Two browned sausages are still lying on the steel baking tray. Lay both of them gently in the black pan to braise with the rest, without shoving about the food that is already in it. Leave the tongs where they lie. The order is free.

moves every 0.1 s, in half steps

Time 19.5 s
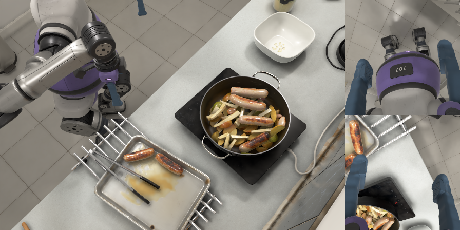C562 R443696378500600500495500600100e373663345 L457696468500600500505500400100e437655544

R500500500500500500460
R510510484500506500460
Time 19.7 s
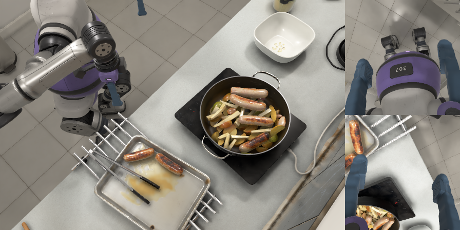C562 R443696378500600500495500600100e373663345 L457696468500600500505500400100e437655544

R525522462500516500460
R540536443500524500460
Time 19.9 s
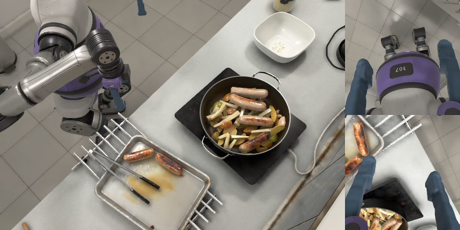C562 R445698374500600500501500600079e374665345 L457696468500600500505500400100e437655544

R548544429500530500464
R551546424500532500500
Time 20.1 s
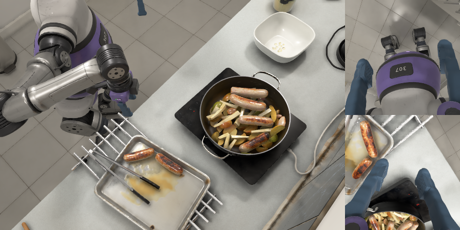C562 R452704364500600501515499599043e376667343 L457696468500600500505500400100e437655544

R552546422500532500500e526508496
R552550422497534499500e528504497
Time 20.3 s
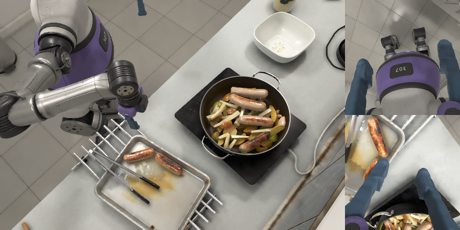C562 R458710355499600501528499596043e379668343 L457696468500600500505500400100e437655544

R551554424497534499500e532508496
R549558427499532498500
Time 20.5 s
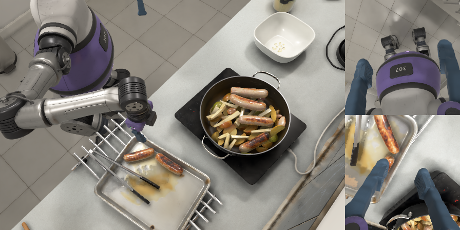C562 R463716347499600501540500592043e383669342 L457696468500600500505500400100e437655544

R548562429499530498500
R543562437497528499500
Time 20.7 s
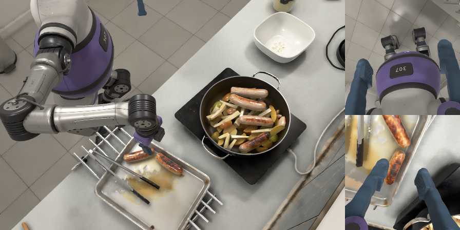C562 R467721341499600501547499588043e388670342 L457696468500600500505500400100e437655544

R534556449497524499500
R523538467499516498500
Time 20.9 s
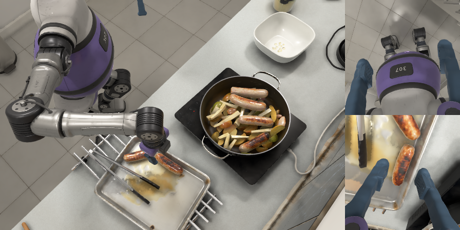C562 R472729334499600501557500582043e392672341 L457696468500600500505500400100e437655544

R511516488
hold
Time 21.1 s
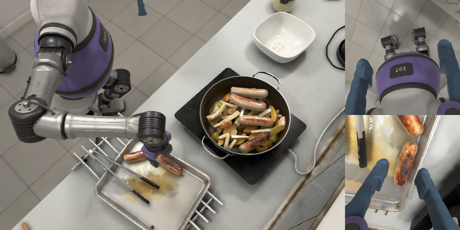C562 R472730334499600501558500582043e393673341 L457696468500600500505500400100e437655544

R501498502497500499500
hold
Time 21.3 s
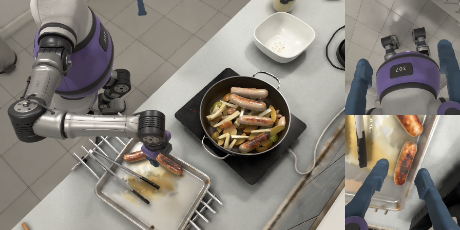C562 R472730334500600500558500582043e393673341 L457696468500600500505500400100e437655544

hold
R506514494
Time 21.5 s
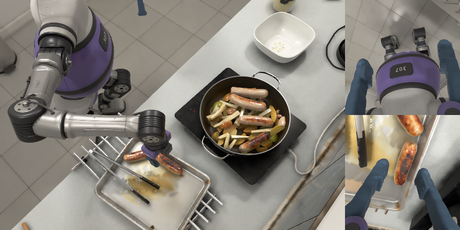C562 R473730334500600500558500582043e393673341 L457696468500600500505500400100e437655544

R518538484500502500500
R521554480
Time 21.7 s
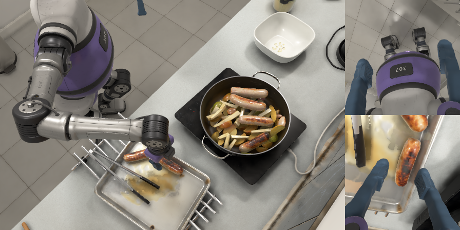C562 R475735332500600500559500581043e395674341 L457696468500600500505500400100e437655544

R514554485
R505542490
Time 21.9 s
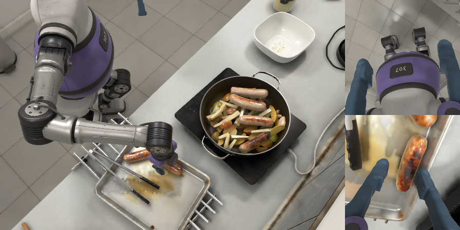C562 R476741330499600500559500581043e397676341 L457696468500600500505500400100e437655544

R499528492
R496522495
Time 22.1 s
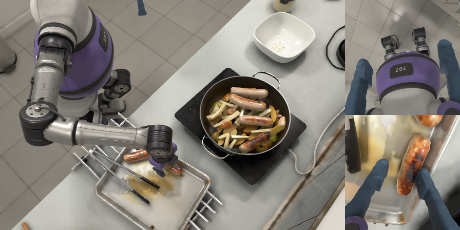C562 R476743329500600500559500581043e397677340 L457696468500600500505500400100e437655544

R494526496
R496518495
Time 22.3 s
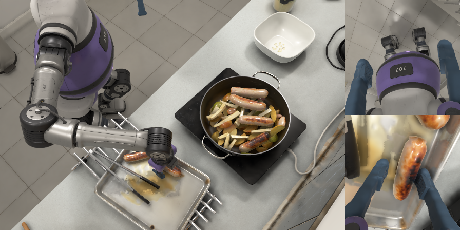C562 R475746329500600500559500581043e397678340 L457696468500600500505500400100e437655544

R499506498
hold
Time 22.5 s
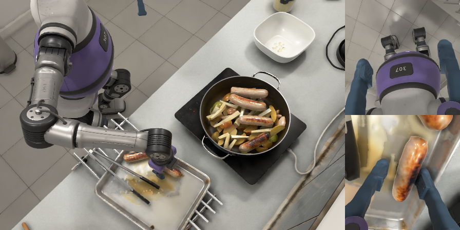C562 R475746329500600500559500581043e397679339 L457696468500600500505500400100e437655544

hold
R500500500500500500481
hold
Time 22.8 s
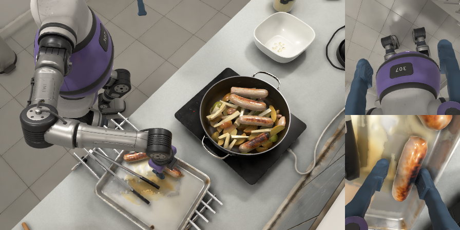C562 R475746329500600500559500581043e397679339 L457696468500600500505500400100e437655544

hold
hold
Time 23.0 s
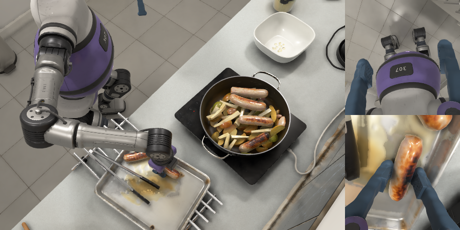C562 R475746329500600500559500581030e397679339 L457696468500600500505500400100e437655544

hold
R500480500
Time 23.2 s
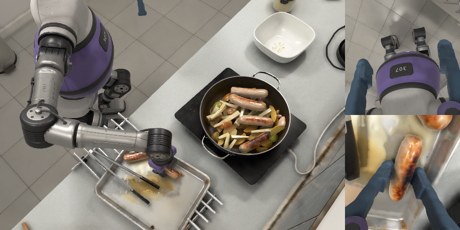C562 R475746329500600500559500581028e397679339 L457696468500600500505500400100e437655544

R500452500500500500495
R508426504500504500500
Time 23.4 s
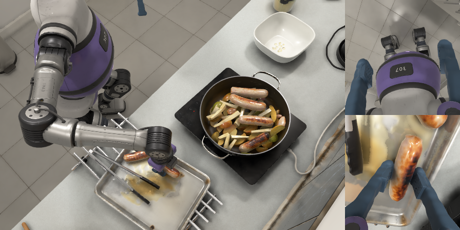C562 R475741329500600500559500581028e396677340 L457696468500600500505500400100e437655544

R520414510502510499500
R535416518501518497500
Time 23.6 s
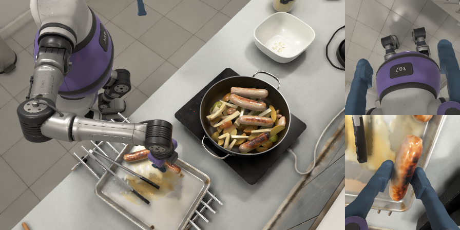C562 R477732330500600500562500579028e398673342 L457696468500600500505500400100e437655544

R548428524503528497500
R556436528503534497500
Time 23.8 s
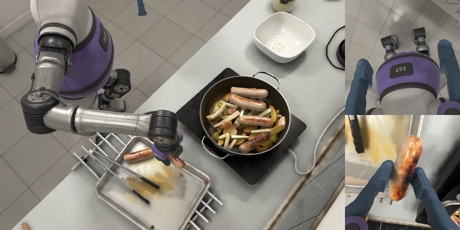C562 R482723332501600501570498572028e403668346 L457696468500600500505500400100e437655544

R561442530503534497500
R568450534503534495500
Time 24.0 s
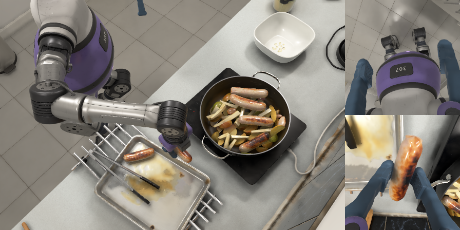C562 R489717336502600502578497562028e409664351 L457696468500600500505500400100e437655544

R573458537503534495500
R573470535503532495500
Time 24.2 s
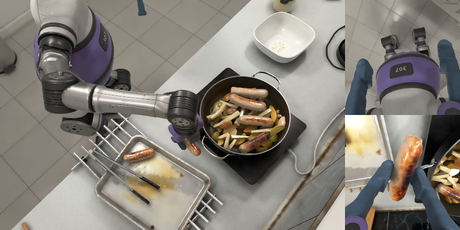C562 R497712340504600503586495551028e417662357 L457696468500600500505500400100e437655544

R568482532503528495500
R545490523501518496500
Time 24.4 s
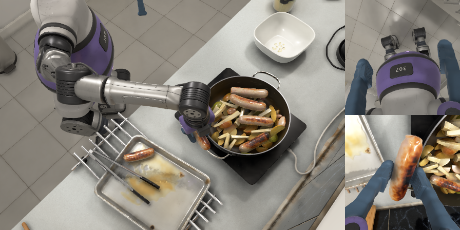C562 R503710343505600503590494543028e424663362 L457696468500600500505500400100e437655544

R518496509
R502498499501502497500
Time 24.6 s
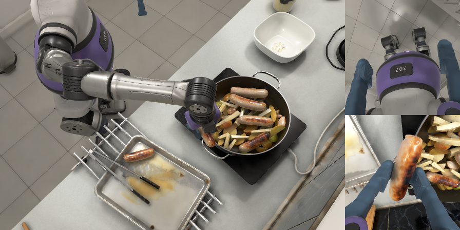C562 R507709345507600503592493538028e426663364 L457696468500600500505500400100e437655544

hold
R500500500500500500500
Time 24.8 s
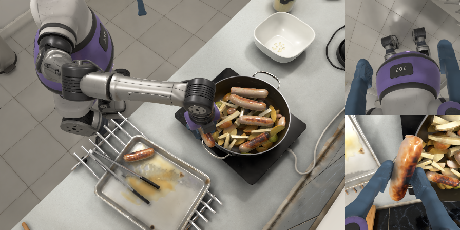C562 R507709345508600503592492538028e426663363 L457696468500600500505500400100e437655544

hold
R505500503500502500500
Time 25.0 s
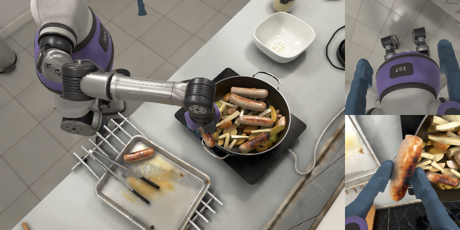C562 R507709345507600503592492538028e426663363 L457696468500600500505500400100e437655544

R523508513499516498500
R545514527501528496500
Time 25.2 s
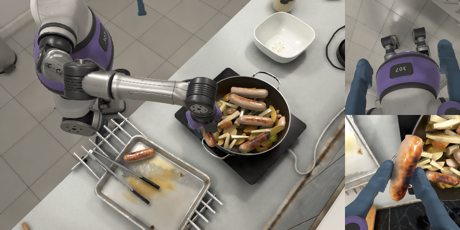C562 R509710346508600503594491533028e428663365 L457696468500600500505500400100e437655544

R556518536501534496500e542520526
R558518536503536495500
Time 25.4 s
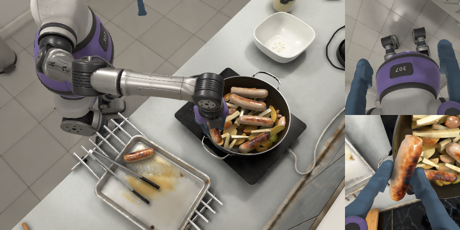C562 R516712350510599502597490520028e433665368 L457696468500600500505500400100e437655544

R557520534502536493500
R557526532502534493500
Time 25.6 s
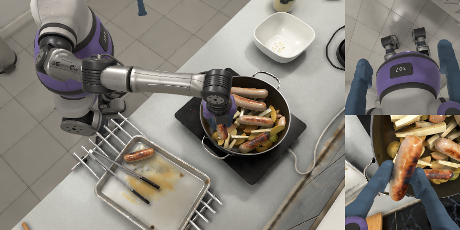C562 R520714353511599502599488510028e438668372 L457696468500600500505500400100e437655544

R554542522500534494500e540542520
R546556512501532496500e534552506
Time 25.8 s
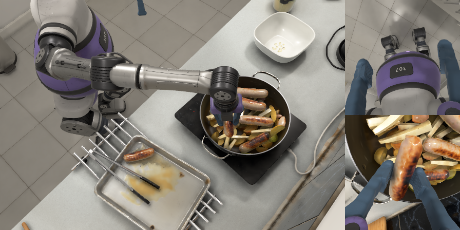C562 R527717357514599500599486497028e443673375 L457696468500600500505500400100e437655544

R528556501501520496500e517534494
R510546499e500514487
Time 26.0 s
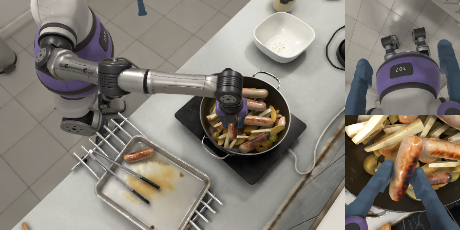C562 R532725357515599499598485485028e445677375 L458696468500600500505500400100e437655544

R500530500499502498500e496506487
R500518500
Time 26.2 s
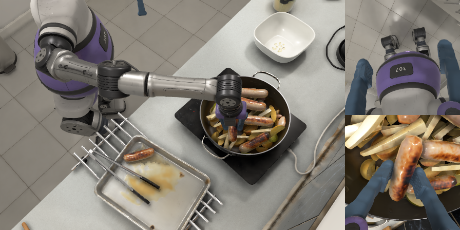C562 R532729357516599498597484484028e444678373 L457696468500600500505500400100e437655544

R500508500
R498502501
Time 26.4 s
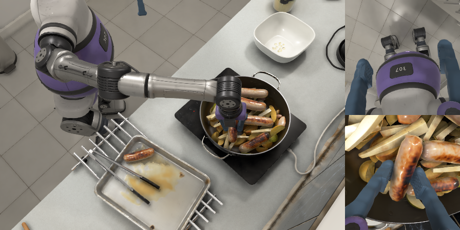C562 R532730357516599498597484484028e444678373 L457696468500600500505500400100e437655544

hold
hold
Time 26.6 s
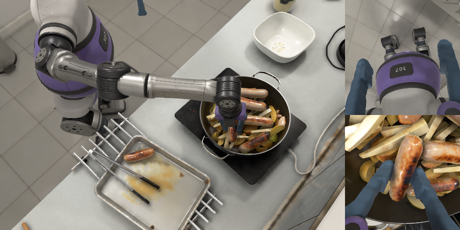C562 R532730357516599498597484484028e444678373 L457696468500600500505500400100e437655544

R500500500501500502512
hold
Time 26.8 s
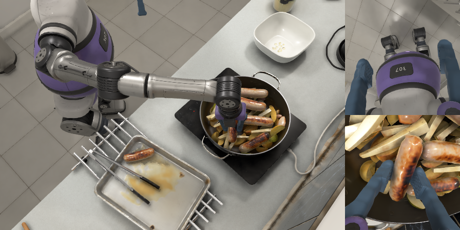C562 R532730357516599499597484484028e444678373 L457696468500600500505500400100e437655544

hold
hold
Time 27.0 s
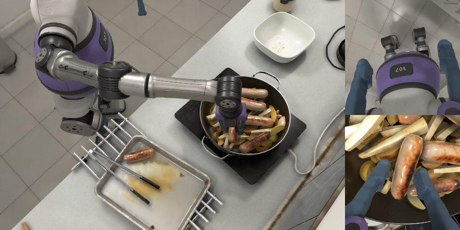C562 R532730357515599499597485484039e445678373 L457696468500600500505500400100e437655544

R500496500
R498480501
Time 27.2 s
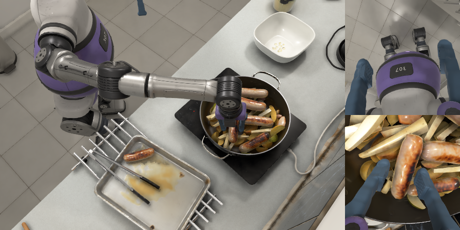C562 R532730357515599499597485484040e445678373 L457696468500600500505500400100e437655544

R494458500502502499500
R485436499504510499500
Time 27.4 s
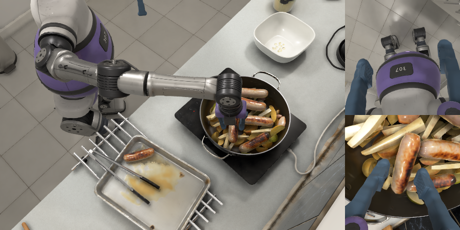C562 R531725357515599499597485483040e444677374 L457696468500600500505500400100e437655544

R472426497508520499500
R449438492513528500500
